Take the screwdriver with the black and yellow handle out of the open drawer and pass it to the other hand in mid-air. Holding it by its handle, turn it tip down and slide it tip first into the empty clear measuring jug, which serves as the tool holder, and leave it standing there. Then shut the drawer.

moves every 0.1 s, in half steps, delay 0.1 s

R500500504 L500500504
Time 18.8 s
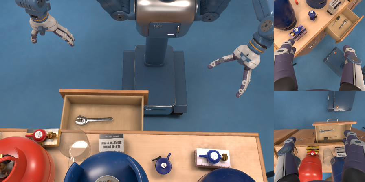C564 R414710407500600505600500498126t500425646i512574647m488574647e439684479 L579717367453581465436496577126t500575645i512426647m488426647e604677474

R500492507 L500492504
R501486506e510498446 L500484504e492500449
R501474506e508482447 L500472504e493484451
R501462506e508472447 L500460504e492474449
R501454506502500499500e512472440 L501450506e492472449
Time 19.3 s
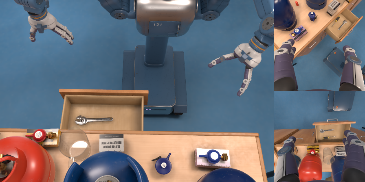C564 R414704408500600505600500498126t500425646i512574647m488574647e439680478 L579711367453581465436496577126t500575645i512426647m488426647e604672473

R501450506e512470437 L501448506e491472448
R501456506e509470444 L500454504e491472448
R501458506e509470448 L499458503e492472447
R501460506e508470449 L500458504e492472447
R501460506e508470447 L500458504e492472447
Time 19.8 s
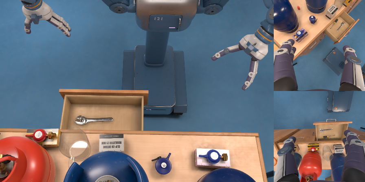C564 R414691407500600506600500498126t500425646i512574647m488574647e440668477 L579699367453581465436496577126t500575645i512426647m488426647e604661473

R501460506e508472447 L501458506500500500500e492472447
R501460506e508472447 L500458504e492474447
R501458506e508470447 L502454503e492472447
R501460509e508472447 L500458504e492472447
R501462509e508472447 L501460506e492474447
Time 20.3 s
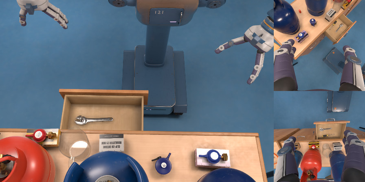C564 R414681407500600506600500498126t500425646i512574647m488574647e440659477 L579689367453581466436496577126t500575645i512426647m488426647e604652473

R501462506e509472444 L501460506e492474447
R501464506e507472445 L500460504e492472447
R501472506e506470450 L500468504e493472448
R502484508e506484450 L501480506e493486448
hold
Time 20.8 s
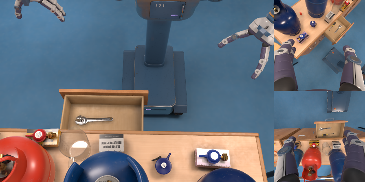C564 R414672407500600506600500498126t500425646i512574647m488574647e439647479 L579680367453582466436496577126t500575645i512426647m488426647e604640474

hold
hold
hold
hold
R501502506500502500500
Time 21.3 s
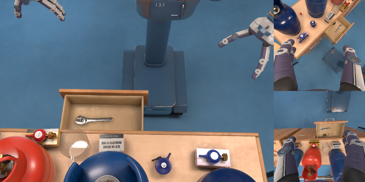C564 R414672407500600506600500498126t500425646i512574647m488574647e439647479 L579680367453582466436496577126t500575645i512426647m488426647e605640474

R504508500499504498500
R513518486495508496500
R521534469492512493500
R532548456490518490500
R541558444488524484500
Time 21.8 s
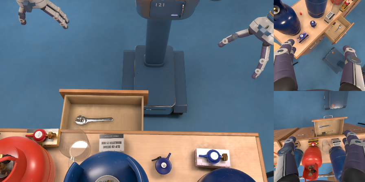C564 R419679400505600501599495489126t500425646i512574647m488574647e439647478 L579680367453582466436496577126t500575645i512426647m488426647e605640474

R556570433487534477500
R568580426488542472500
R579588424492550466500
R589596423496562456500
R592598428501572451500
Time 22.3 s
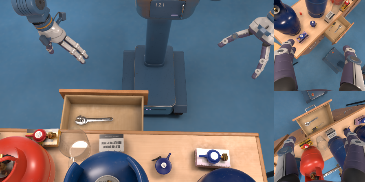C564 R438701378529595487581468452126t500425646i512574647m488574647e438650471 L579680367453582466436496577126t500575645i512426647m488426647e604640474

R596602431507584445500
R593602437516594440500
R583602448527600438500
R570608457535608436500
R552614470545616437500
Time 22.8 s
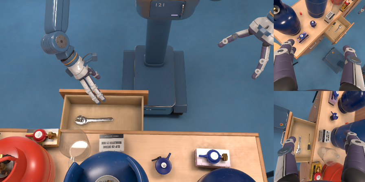C564 R463729361554576465494462408126t500425646i512574647m488574647e436655463 L579680367453582466436496577126t500575645i512426647m488426647e604640474

R531618486550620439500
R508606491547622445500
R483590491543626450500
R463582500539622459500
R449586523538620466500
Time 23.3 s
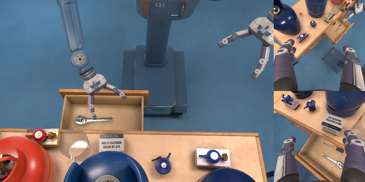C564 R464756356536572441408520468126t500425646i512574647m488574647e435660456 L579680367453582466436496577126t500575645i512426647m488426647e604640474

R443590549540614473500
R441586569537606481500
R444580583535598489500
R451570591529586495500
R461558592525574499500
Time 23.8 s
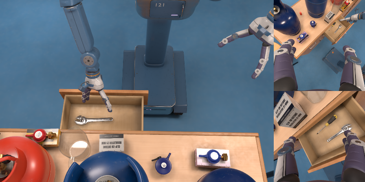C564 R448778372497587451428532561126t500425646i512574647m488574647e436661453 L579680367453582466436496577126t500575645i512426647m488426647e605640474

R467546586524562502500
R473532573518546503500
R480522558514532504500
R488512539509520504500
hold
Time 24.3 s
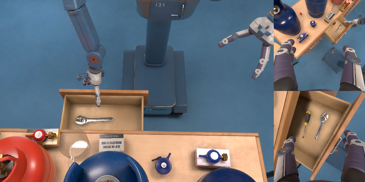C564 R442786387480593469457520588126t500425646i512574647m488574647e437662451 L579680367453582466436496577126t500575645i512426647m488426647e605640474

R495502512
R496502509
hold
R497504506t500505500i500494500m500494500
R501516495500502507500t500512500i500488500m500488500
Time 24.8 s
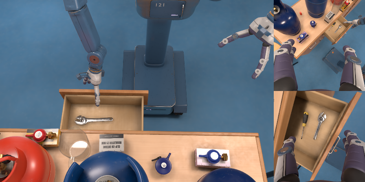C564 R442786388479593470457519588126t500425646i512574647m488574647e438662450 L579680367453582466436496577126t500575645i512426647m488426647e605640474

R509530479499502514500t500511500i500489500m500489500
R518552459498504524500t500510499i500489499m500489499
R524568445496504533500t500507500i500489500m500489500
R526572437493504536500t500506500i500489500m500489500
R525574435493504536500t500506500i500488500m500488500
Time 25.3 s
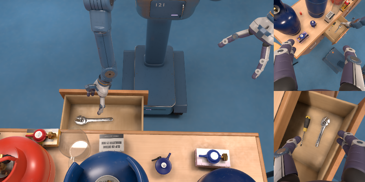C564 R446800374457584469457511590094t500442646i512553647m488553647e471674427 L580681367453582466436496577126t500575645i512426647m488426647e604640474

R525574435492504535500t500506500i500489500m500489500
R526572437492504535500t500507500i500490500m500490500
R525574435493504536500t500508500i500495500m500495500
R524570438495504535500t500509500i500497500m500497500
R517556453495504528500t500505500i500499500m500499500
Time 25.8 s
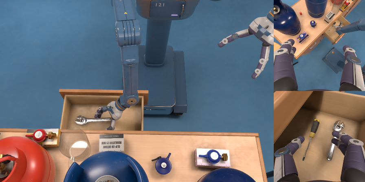C564 R452818357433567467458503591073t500451646i512542647m488541647e488701417 L579680367453582466436496577126t500575645i512426647m488426647e604640474

R510536473495502519500t500505500i500492499m500492499
R501514490t500502500i500499500m500499500
Rt500505500i500497500m500497500
Rt500502499i500503500m500503500
R499496505t500502500 L501492506
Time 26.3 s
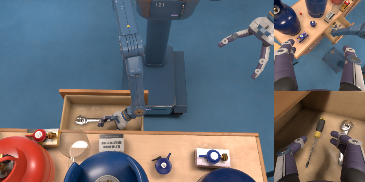C564 R454825351425558467459500591062t500459646i512538647m488538647e491721416 L579680367453582466436496577126t500575645i512426647m488426647e604640474

hold
hold
hold
hold
R500494507
hold
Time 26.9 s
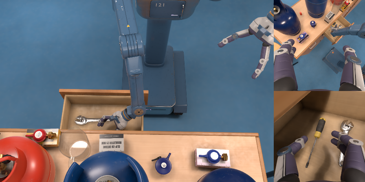C564 R454825350425558467459500591064t500459646i512540646m488540646e491721416 L579680367453582466436496577126t500575645i512426647m488426647e604640474

R499496505
hold
R490504503t500505499i500495500m500495500
R477514497
R462526490t500505500i500495500m500495500
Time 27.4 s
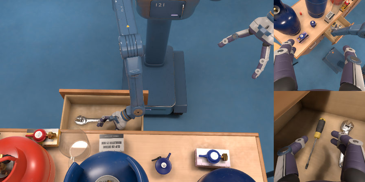C564 R452826350425558467459500591059t500461645i512538646m488538646e490721416 L579680367453582466436496577126t500575645i512426647m488426647e604640474

R449536483501500502500t500504500i500497500m500497500
R444536486t500513498i500490499m500490499
R451528491t500505500i500496500m500496500
R467518498498500501500t500497500i500501500m500501500
R479510508t500493501
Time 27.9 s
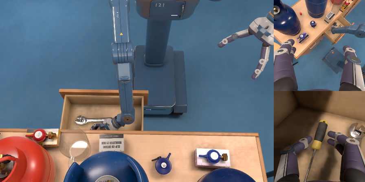C564 R439836344425557468460499592044t500470645i512531646m488531646e480738417 L579680367453582466436496577126t500575645i512426647m488426647e604640474

R488500511
R495494512
R498494513500500500500
hold
R499492514
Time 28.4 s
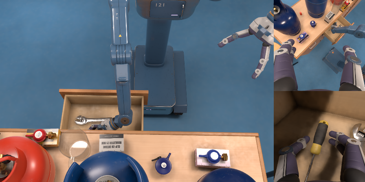C564 R438837344424557468460499592051t500465645i512534646m488534646e479740418 L579680367453582466436496577126t500575645i512426647m488426647e604640474

hold
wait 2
R503492517
hold
hold
R498494517
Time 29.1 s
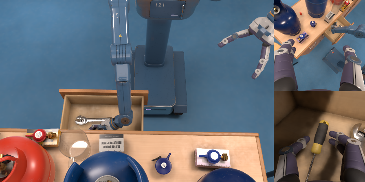C564 R438837343425557468460499592051t500465645i512534646m488534646e480740418 L579680367453582466436496577126t500575645i512426647m488426647e604640474

hold
Rt500505500i500495500m500495500
hold
Rt500505500
Rt500505500i500496500m500496500
Rt500505500i500496500m500496500
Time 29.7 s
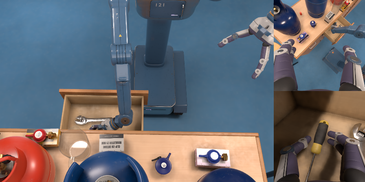C564 R438837343425557468460499592042t500470645i512529646m488529646e480740418 L579680367453582466436496577126t500575645i512426647m488426647e604640474

Rt500505500i500496500m500496500
Rt500505500i500496500m500496500
Rt500505500i500496500m500496500
Rt500505500i500496500m500496500
Rt500505500i500496500m500496500
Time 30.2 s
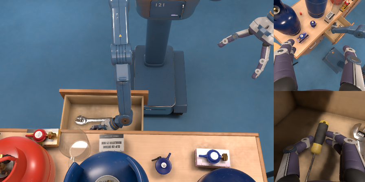C564 R438837343425557468460499592028t500478645i512523646m488523646e480740418 L579680367453582466436496577126t500575645i512426647m488426647e604640474

Rt500499500i500501500m500496500
Rt500501500i500499500m500501500
Rt500509497i500494498m500495498
Rt500517494i500488497m500490497
Rm500489497
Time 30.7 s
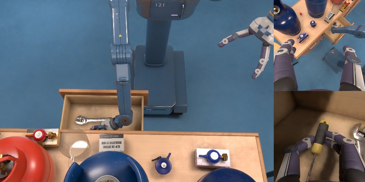C564 R438837343425557468460499592024t500480645i512522646m488521646e480740418 L579680367453582466436496577126t500575645i512426647m488426647e604640474

Ri500488496m500488496
Rt500514495i500487496m500487496
hold
Rt500515494i500487496m500487496
R500492516i500486496m500486496 L500496507t500495500i500506500m500506500
R503478517m500486495 L495508507502498503500t500488500i500512500m500512500
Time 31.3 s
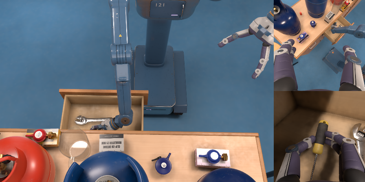C564 R438837344424557468460499592022t500482645i512522646m488521646e480739418 L579681367453582466436496577126t500574646i512428647m488428647e604640474

R504462523498498501500t500516493i500486495 L491522508507496508500t500488500i500512500m500512500
R498452545499494505500t500517493i500485495m500485495 L486536508509492508500t500490500i500511500m500511500
R491450568501490509500t500518492i500484494m500484494 L485550506510492510500t500493500i500511500m500511500
R485438566497484511500t500519492m500483494 L482558506513492511500t500495500i500511500m500511500
R481422559493476511500 L480562505517492513500t500495500i500511500m500511500
